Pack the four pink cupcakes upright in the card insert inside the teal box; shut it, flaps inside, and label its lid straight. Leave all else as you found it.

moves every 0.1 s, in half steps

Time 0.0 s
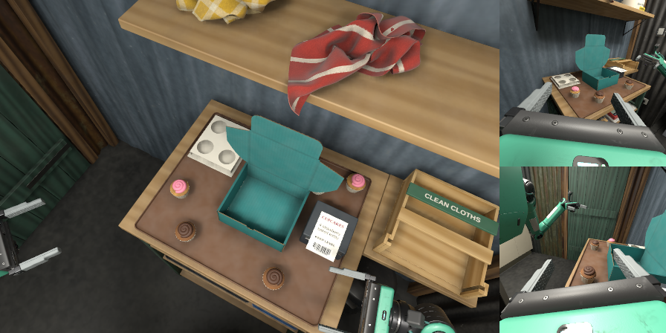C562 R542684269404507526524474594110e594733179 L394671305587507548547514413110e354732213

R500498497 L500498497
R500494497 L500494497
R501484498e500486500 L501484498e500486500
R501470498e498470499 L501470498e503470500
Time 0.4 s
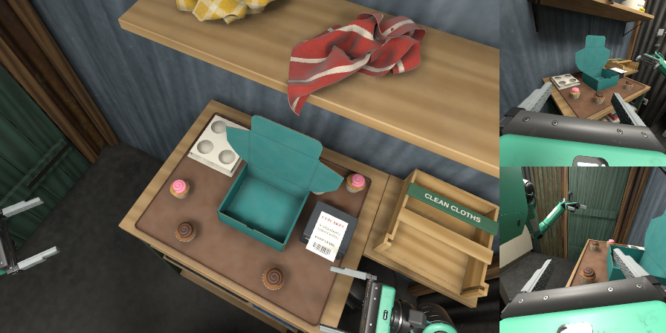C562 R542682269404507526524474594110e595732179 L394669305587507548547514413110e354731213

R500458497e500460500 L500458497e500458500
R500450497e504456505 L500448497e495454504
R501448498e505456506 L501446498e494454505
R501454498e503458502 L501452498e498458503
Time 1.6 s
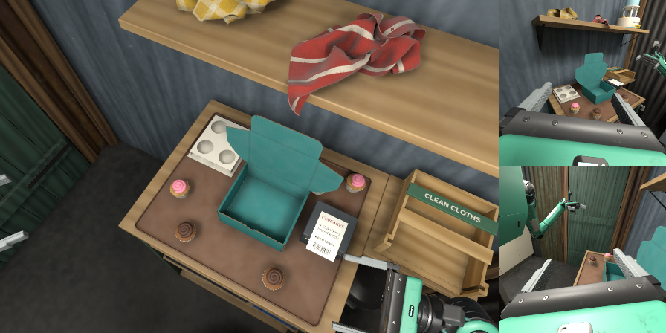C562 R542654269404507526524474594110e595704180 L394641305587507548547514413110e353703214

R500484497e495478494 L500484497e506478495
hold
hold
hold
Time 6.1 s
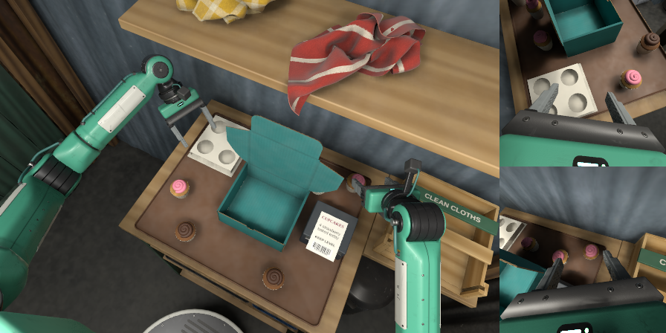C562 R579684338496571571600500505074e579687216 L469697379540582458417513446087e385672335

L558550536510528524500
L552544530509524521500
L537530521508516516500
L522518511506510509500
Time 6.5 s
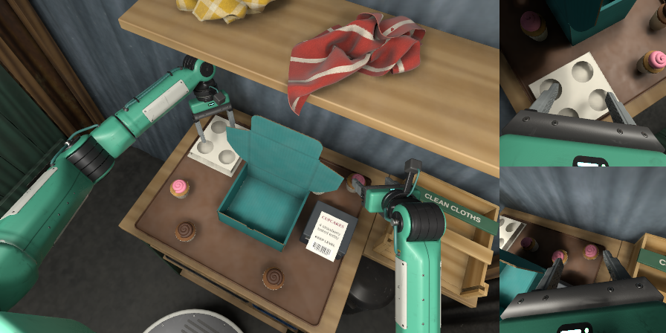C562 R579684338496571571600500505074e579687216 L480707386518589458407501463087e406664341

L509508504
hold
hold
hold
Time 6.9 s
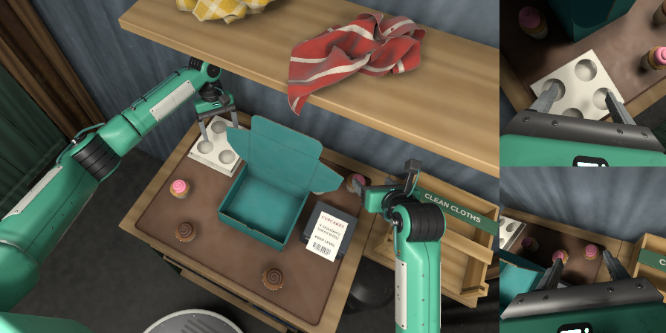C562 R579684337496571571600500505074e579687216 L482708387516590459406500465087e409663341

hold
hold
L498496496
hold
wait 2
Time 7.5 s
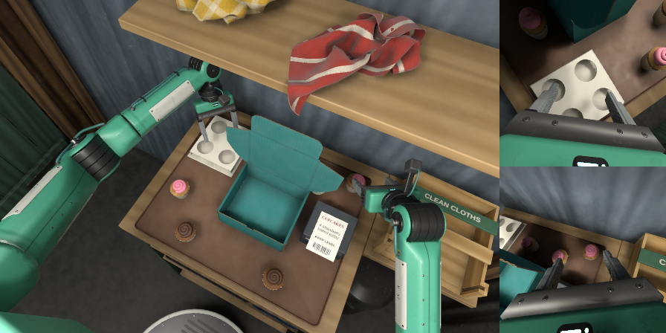C562 R579684337496571571600500505074e579687216 L482708387516590459406500465087e409663341

L500504497502502501500
L498512499
L499522502
L499530502500502500500
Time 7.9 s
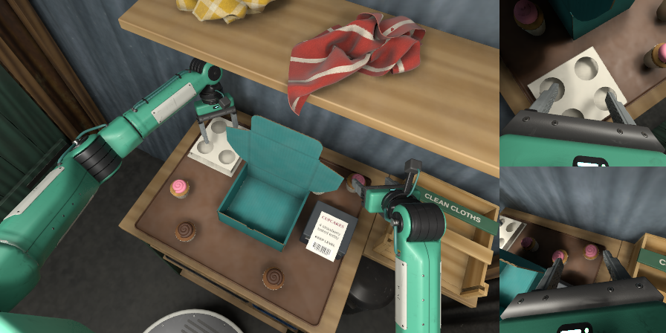C562 R579684337496571571600500505074e579687216 L481712387515590459406500466087e409664341

L500538500
L498542499
L497538500
R498498496 L498528499
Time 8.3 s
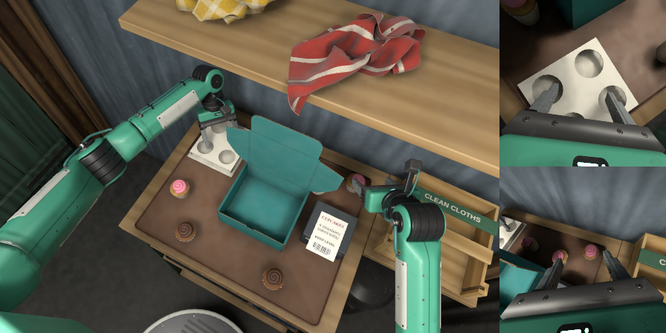C562 R579684337496571571600500505074e579687216 L481721388514590459406500467087e412666340

L498518496
L500508497
hold
L500498497
hold
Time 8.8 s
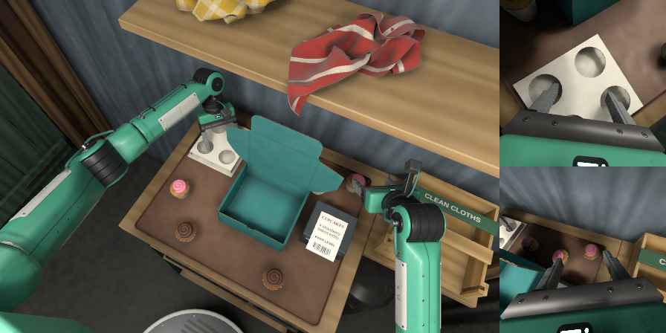C562 R579684337496571571600500505074e579687216 L482723388514590459406500467087e413666339

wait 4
L497496498
hold
hold
hold
L498498499500500500477
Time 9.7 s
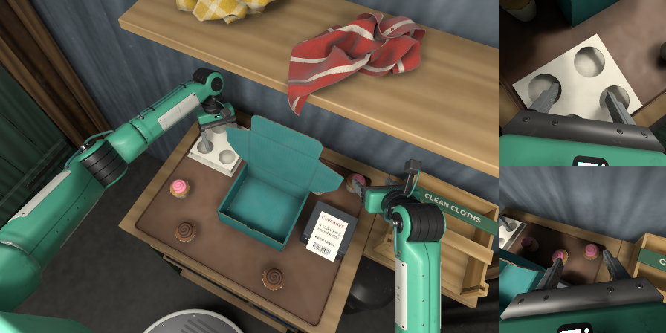C562 R579684337496571571600500505074e579687216 L481723388514590459406500467087e412667339

hold
hold
hold
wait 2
L498492496500500500497
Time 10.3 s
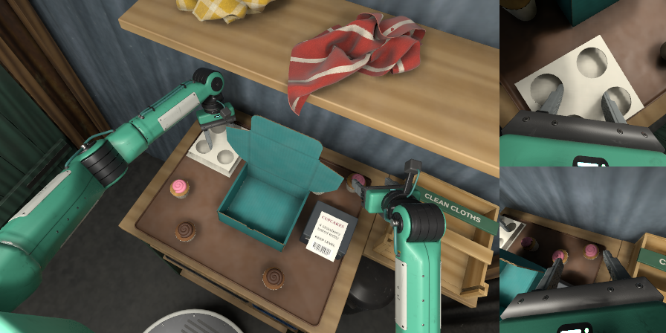C562 R579684337496571571600500505074e579687216 L481723388514590459406500467065e412666339

L496484495500498500500
L490470486501490498500
L481458474501480498500
L469446461500468500500e420520492
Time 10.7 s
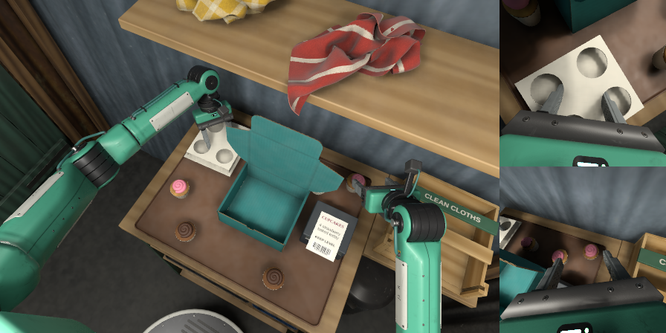C562 R579684337496571571600500505074e579687216 L479717385518590461409500459065e405669339

L461436448500458500500e403522485
L456432442498452499500e399524477
L454432438498450499500
L456434437498448499500
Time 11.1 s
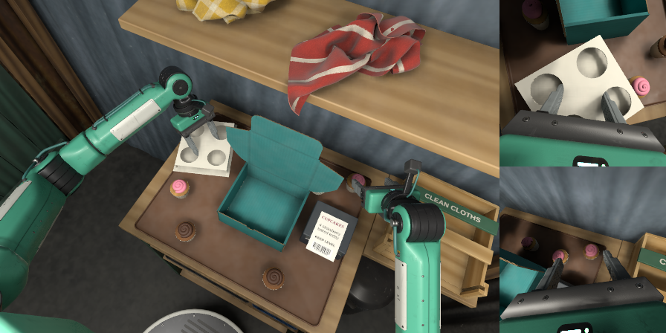C562 R579684337496571571600500505074e579687216 L470703373530590469428501430065e381674334

L465440436498448499500
L484454432498448499500
L508472430498448499500
L537492428498448499500
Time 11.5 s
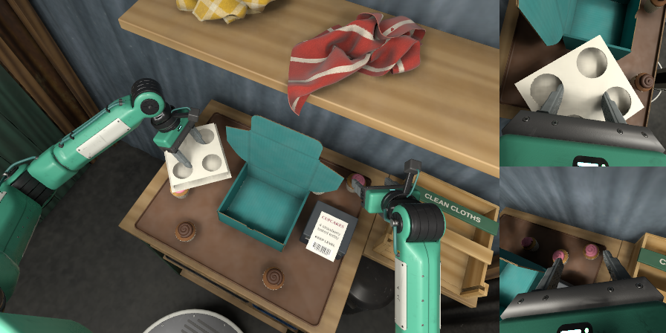C562 R579684337496571571600500505074e579687216 L467693359541590484461501408065e367677327

L555504426498448499500
L563510425500446500500
L564512428500450500500e569568465
L560510440498460499500e614608429
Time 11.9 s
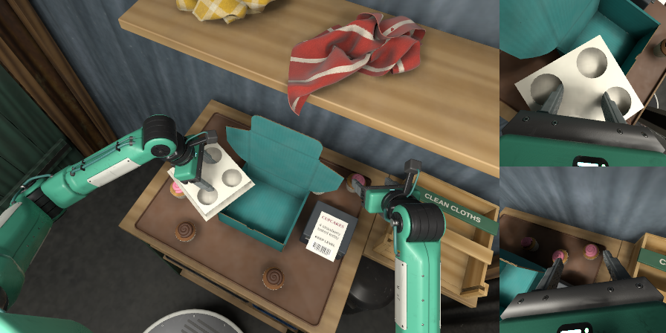C562 R579684337496571571600500505074e579687216 L480695343544590501500501400065e375688321

L554508455498468499500e639614400
L553510464499472502500e639588398
L569510468499476502500e640558410
R498498499 L587510474499478502500e638534424
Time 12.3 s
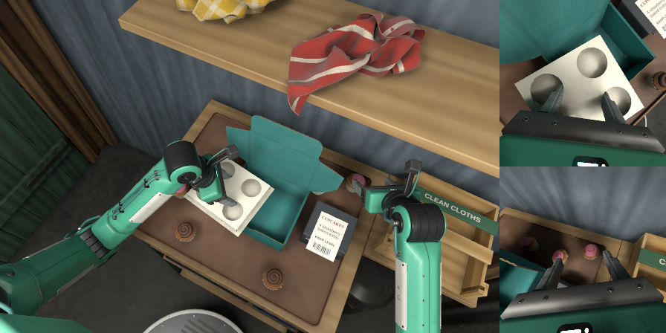C562 R579684337496571571600500505074e579687216 L493697334543590509522499402065e405708300

L590506483502482501500e624516436
L581504486502486501500e610506438
L559502490500490500500e585500445
L536502494500494500500e558498460
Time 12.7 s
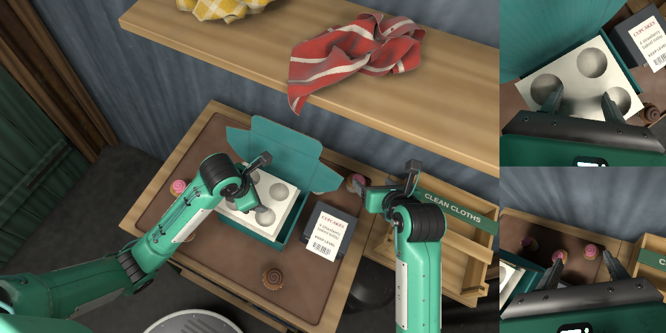C562 R579684337496571571600500505074e579687216 L511698331541590514533499406065e429710286

L514500498e529498479
L501500498
hold
hold
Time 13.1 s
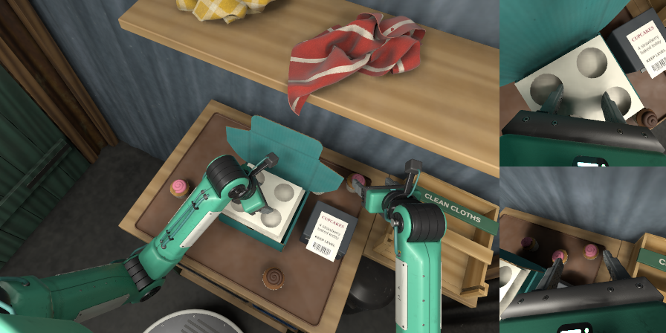C562 R579684337496571571600500505074e579687216 L513698331541590515534500406065e433710283

hold
hold
R499510502497504500500 L499500502501498498500e506500495
R500526507496510499500 L502504504e513500489
R504546515494516501500 L504510505e513500485
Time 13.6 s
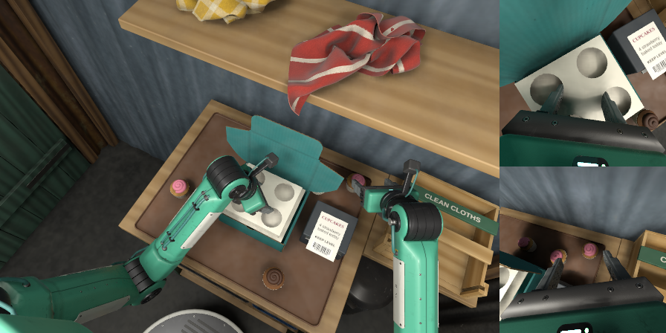C562 R579687338499572570600500502074e578688217 L514699331541590516535500406065e434710281

R507564522492522501500 L503518507e512500484
R505574523490524500500 L502530504
R504572522490524500500 L500540503
R504554515493520500500 L499548502
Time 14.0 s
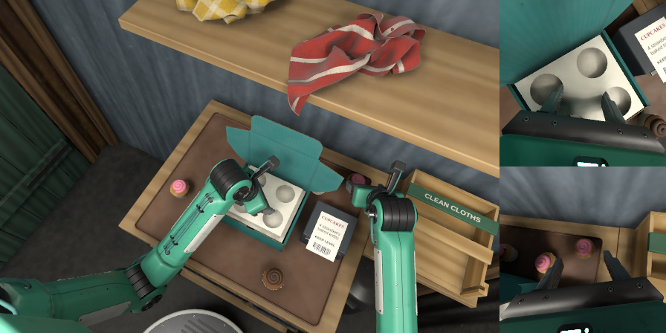C562 R581702343509577564599501484074e572691221 L515706333541590515535500406065e434712277

R501530508496512499500 L497552500
R500512503 L497552498
L497546498
L496538499
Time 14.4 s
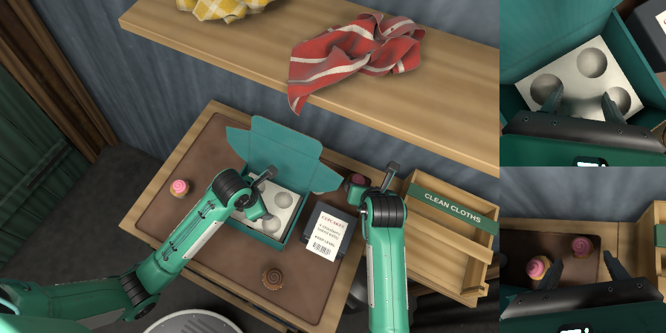C562 R582707344513578561598500479074e571692222 L515717333541590515535500406065e430714273

L497526500
L498516499e509500484
L498508499e517498480
Le511498491
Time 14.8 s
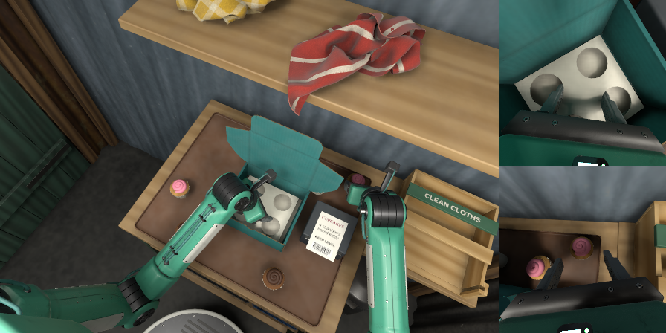C562 R582707344513578561598500479074e571692222 L515721333542590516535500406065e430715269

hold
hold
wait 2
R496496499
hold
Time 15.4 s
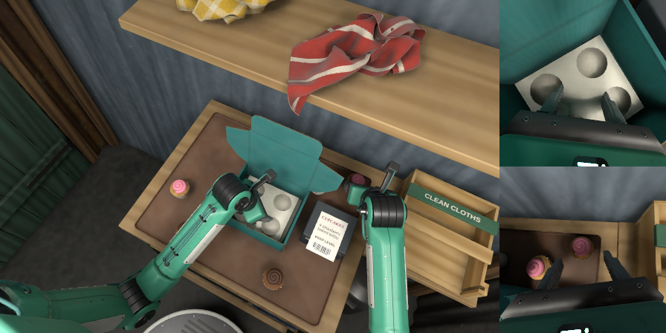C562 R582707344513578561598500479074e571692222 L515721333542589516535500406065e431715269

hold
hold
L497502498499500502522
hold
L498500499
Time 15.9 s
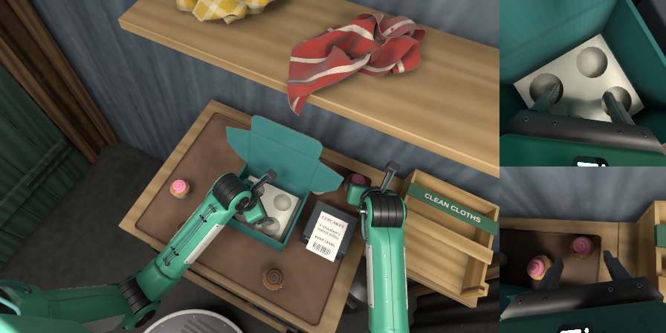C562 R581707344513578561598500479074e570692222 L515722333541590515535500406087e431715269

hold
R499500502 L498492499
R498506506 L498484499e496498517
R500516514 L497470500e498496523
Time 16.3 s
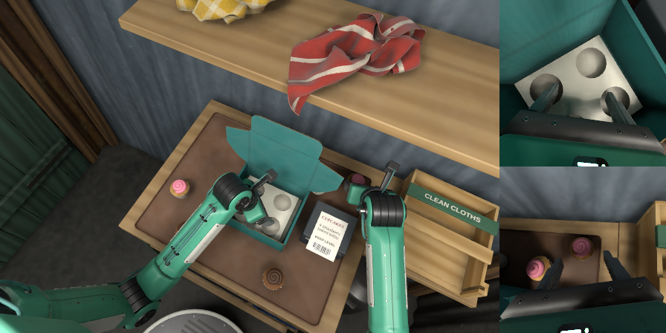C562 R582708345513578561598500479074e570692223 L515720333541590515535500406087e430714270

R500526524 L497452500e511490523
R501532530 L498436499e521486525
R501534530 L498422499e519484538
R503528524 L487422501501498498500e515486538
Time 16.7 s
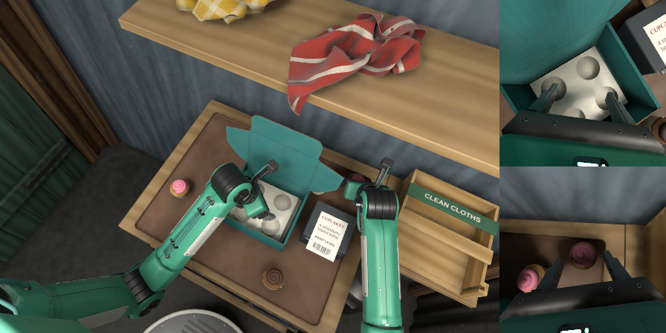C562 R582715351513578561598500479074e567692227 L515707333541590515535500406087e433712276

R501518516 L468428507503496495500e516490516
R497508508 L446442511503496492500
R496500502 L425458516505494489500
L410470520506490487500
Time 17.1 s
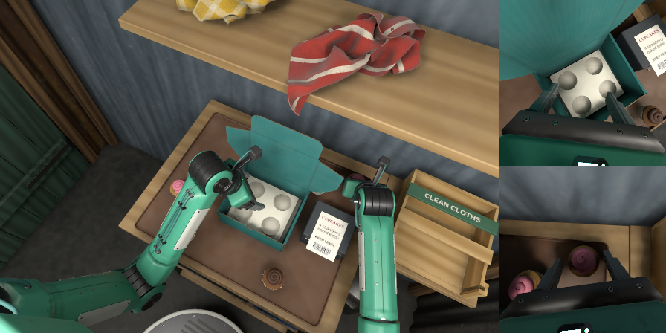C562 R582718354513578561598500479074e566692229 L504694335546587520539500408087e432712278

R498498499 L403476522506490487500
L401478523508490486500e443518494
L399480524509490487500e440516494
L401478523508490486500e448512490
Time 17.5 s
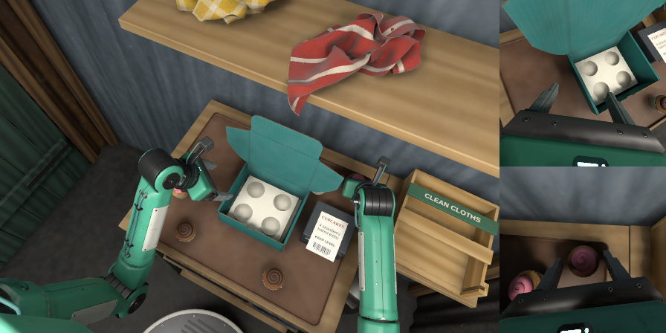C562 R582718354513578561598500479074e566692229 L482690341553580528546501411087e420716275

L401476523506490487500e454510489
L404478520506490487500e459508493
R498498499 L413480519506492487500e463508493
L431484515506494492500e471504496
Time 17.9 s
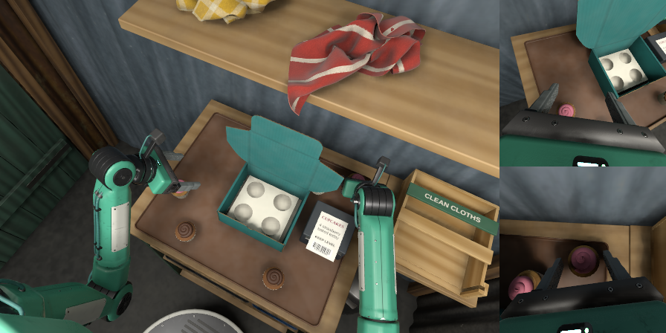C562 R582718354513578561598500479074e566692229 L462685346558573536552500415087e411718273

L453490511503494495500e482502497
L474494506502496497500
L490496500
hold
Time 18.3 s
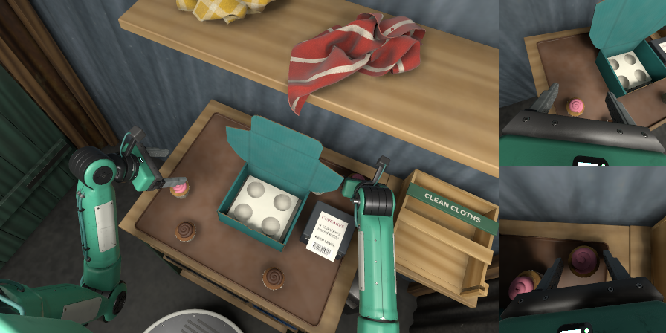C562 R582718354513578561598500479074e566692229 L455684347560570539554500416087e408718272

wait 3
L498500499
L500500500
hold
hold
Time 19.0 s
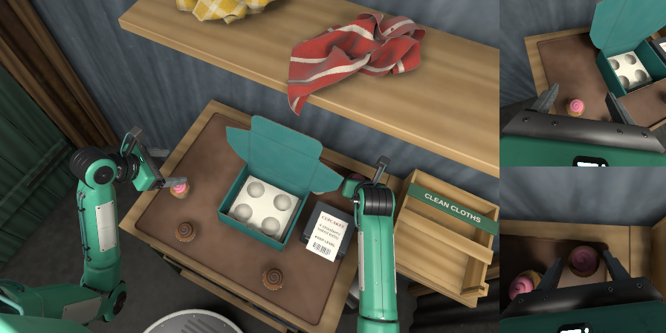C562 R582718354513578561598500479074e566692229 L455684348559571539554500416087e408718272

hold
R498498499500502500478
hold
hold
hold
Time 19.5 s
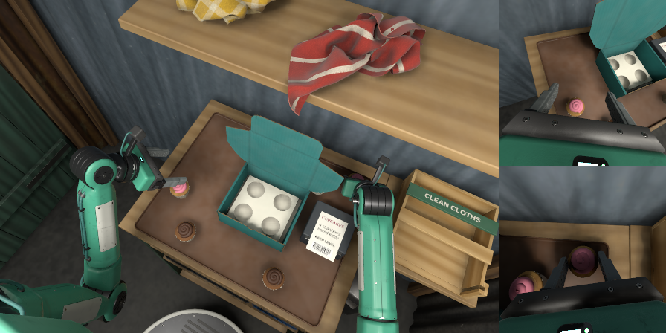C562 R582718354513578561598500478054e566692229 L455684348559571539554500416087e408718272

hold
R500498497
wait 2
R498498499500500500497
R498498499500500500496
R498498499500500500509
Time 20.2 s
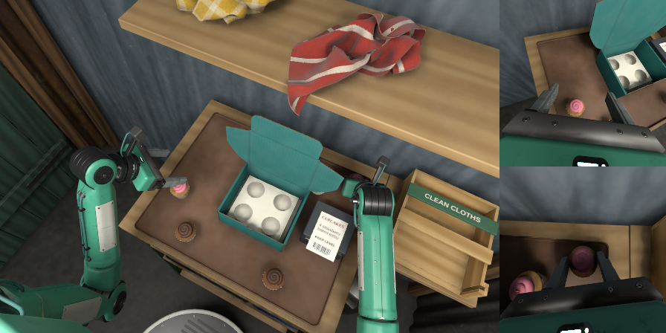C562 R582718354513578561598500478051e566692229 L455684348559571539554500416087e408718272

R500498497500500500497
hold
hold
R498498499501500498496
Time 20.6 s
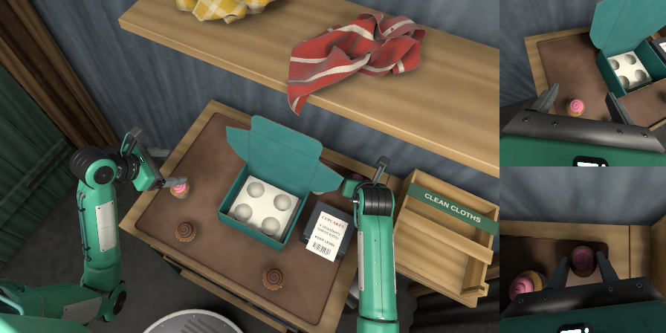C562 R582718354513578561598500478050e566692229 L455684348559571539554500416087e408718272

R498498499501500498509
R498498499500500500497
R500498500500500500496
R498498499500500500509
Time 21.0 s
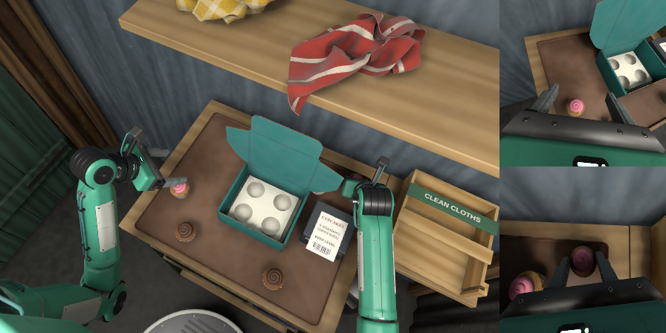C562 R582718354514578561598500478048e566692229 L455684348559571539554500416087e408718272

R500496497500500500497
R500488497500500500509
R500478497500498500509
R498464489500496500500
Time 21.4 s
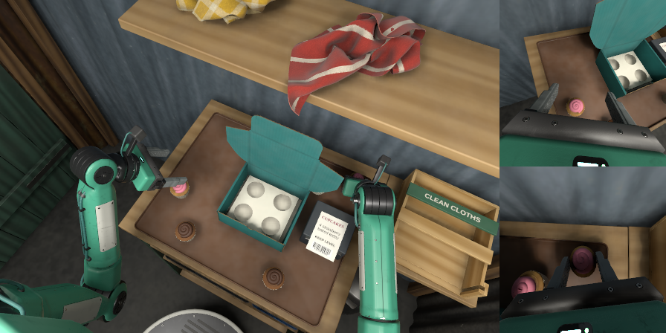C562 R582716354513578561598500479048e567691229 L455684348559571539554500416087e408718272

R497452473500494500500
R495442455500492500500
R495438438500488500500e526498460
R489442429500484500500
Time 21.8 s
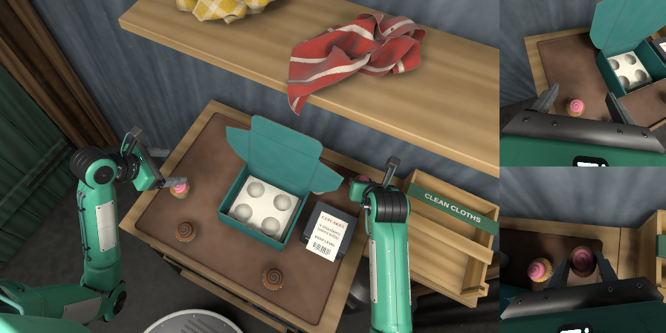C562 R582704345510578562599500485048e572691223 L455684348559571539554500416087e408718272

R483446424500484500500
R466454427500488500509
R449462434499492502500
R431470439499494502500
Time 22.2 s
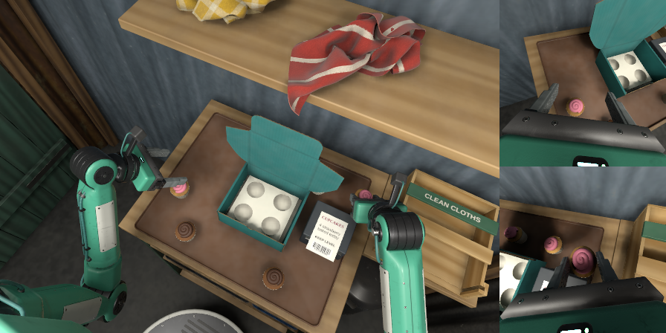C562 R575694329504578563600500494048e577691211 L455684347559571539554500416087e408718272

R419476445
R414480459500498500500e481520492
R414484473500496500500
R412488499500494500500
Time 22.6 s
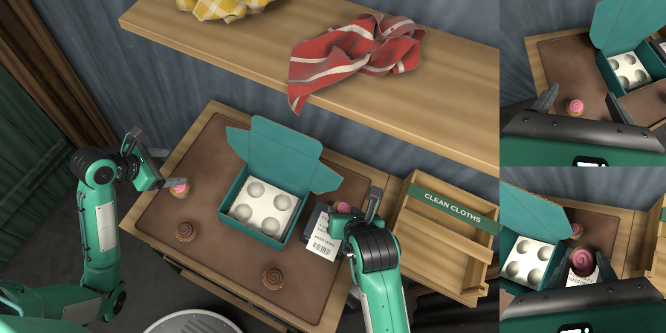C562 R558689320502578563600500497048e574694208 L455684348559571539554500416087e408718272

R415494523500494500500
R415498543499494502500
R417502551500494500500
R414504552500494500500e453508567
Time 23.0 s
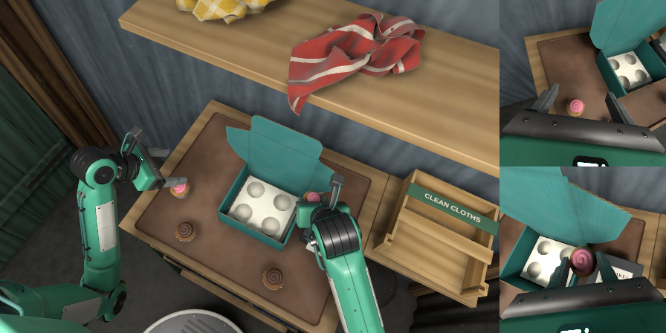C562 R539689328500578563600500501048e567696221 L455684348559571539554500416087e408718272

R412508548500492500500e449510562
R410512544502492501500
R412514541502494501500
R418514535500494500500e464496543 L500498497
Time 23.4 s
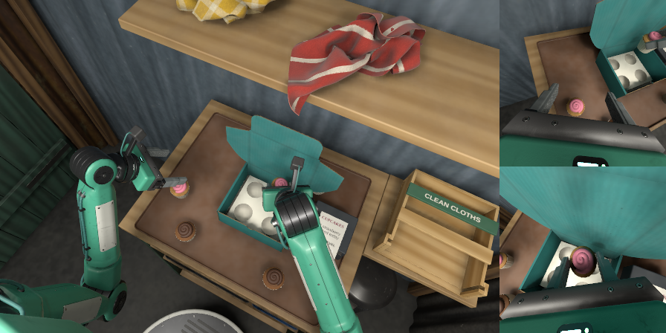C562 R520692339496578563600500506048e556697233 L455684348559571539554500416087e408719272

R429514531500494500500e487484540
R448510522e495484528
R469504512502496501500
R485500504
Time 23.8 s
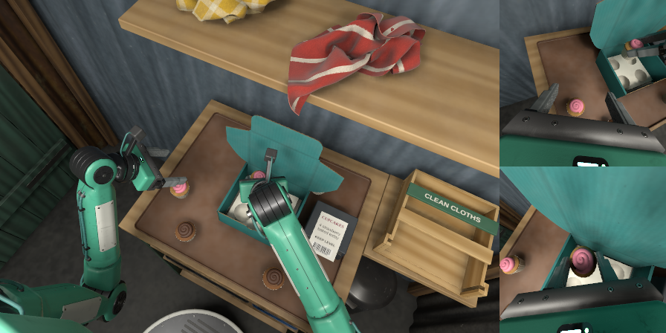C562 R508695345494578563600500510048e553695240 L455684348559571539554500416087e408718272

R497500498500500500500
hold
hold
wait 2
R502498497
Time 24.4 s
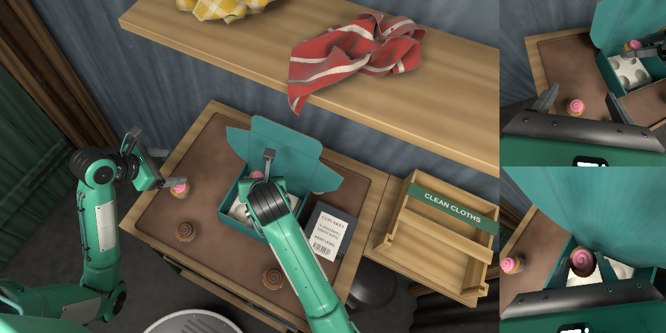C562 R507695345494578563600500510048e553695240 L455684348559571539554500416087e408718272

hold
hold
R501498496
hold
hold
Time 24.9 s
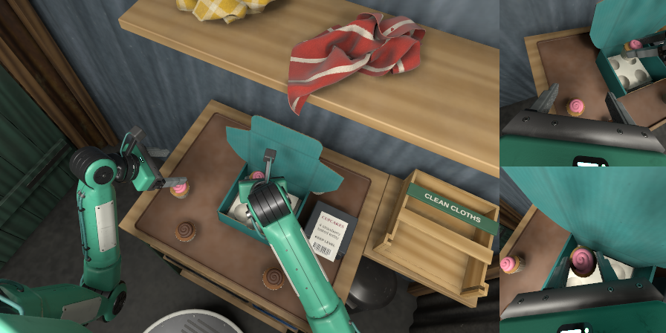C562 R508695344494578563600500510048e553695239 L455684348559571539554500416087e408718272

R498502503
R497508508
R497520510
R496534512
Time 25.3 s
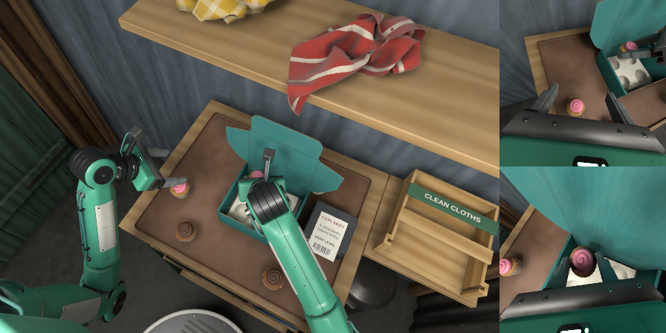C562 R507699347494578562600500510048e552695240 L455684348559571539554500416087e408718272

R497546510
R498554506
R499554502
R500548497
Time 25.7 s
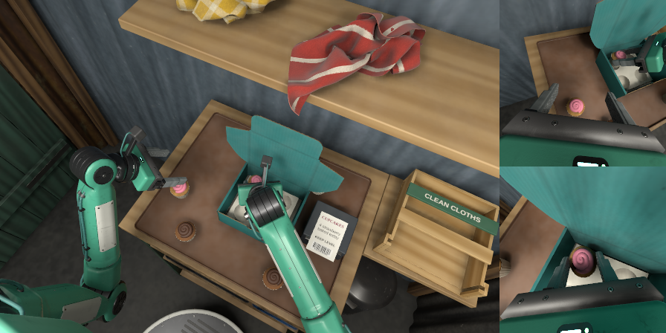C562 R507711348494578562600500510048e551698237 L455684348559571539554500416087e408718272

R500536497
R500524497
R501516498
R501508498
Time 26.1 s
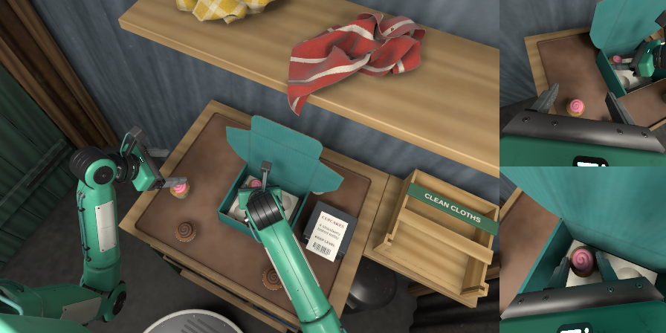C562 R507716348494578562600500510048e550700234 L455684348559571539554500416087e408718272

hold
hold
hold
L503498500502502501500
L512496504504508501500e491498516
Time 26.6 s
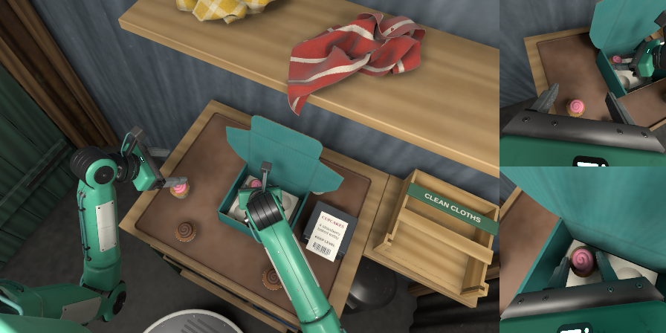C562 R507716348494578563600500510048e550700234 L456684348560571538553501415087e408718272

L523494509506518499500e479494529
L532492513507526500500e472490544
L542492517510532503500e462484557
R500500497 L547494516510538503500e454480565
